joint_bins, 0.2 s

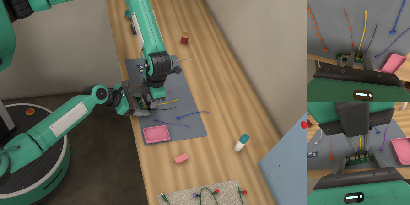R joints 73 -2 -90 83 -149 44 53, 613 292 16, 52 66 -54, 78 -62 0, 85. L joints 108 45 -121 89 -76 73 90, 643 313 27, -1 -1 -100, 79 -62 0, 26. Torso joints 503. Camera 921 -278 870, -25 56 -79, 84 53 10

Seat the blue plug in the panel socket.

128 128 128 128 128 128 128 197 128 128 128 128 128 128 128 60 128
